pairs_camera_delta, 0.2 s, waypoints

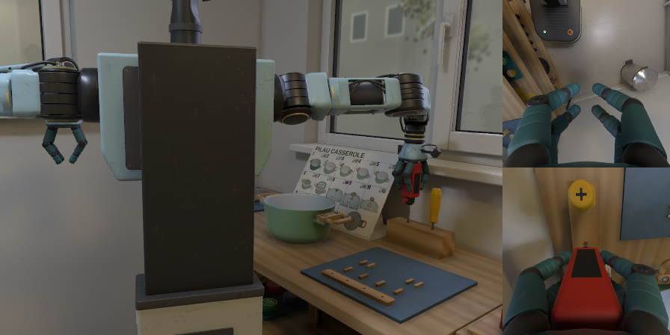R 496 56 1278, -2 99 17, -85 7 -52, 35, tips 19 -26 130, 19 26 130, -19 25 131, -19 -26 130. L -483 -26 1071, -1 99 17, -96 3 -26, 16, tips 19 16 131, 19 -16 131, -19 -16 131, -19 16 131. Base. Camera 446, 1 -99 -16

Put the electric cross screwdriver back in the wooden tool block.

R: position x=-1 y=+25 z=+3 rotation rx=-0.1 ry=+0.1 rz=+0.0 grip=-15 thumb thumb_x=+0 thumb_y=+23 thumb_z=-8 index index_x=+2 index_y=-35 index_z=-16 middle middle_x=+2 middle_y=-34 middle_z=-16 ring ring_x=+2 ring_y=+35 ring_z=-17 | L: position x=+0 y=+0 z=+0 grip=-1 thumb thumb_x=+0 thumb_y=+0 thumb_z=+0 index index_x=+0 index_y=+0 index_z=+0 middle middle_x=+0 middle_y=+0 middle_z=+0 ring ring_x=+0 ring_y=+0 ring_z=+0 | base forward=+0 left=+0 turn_left=+0.0
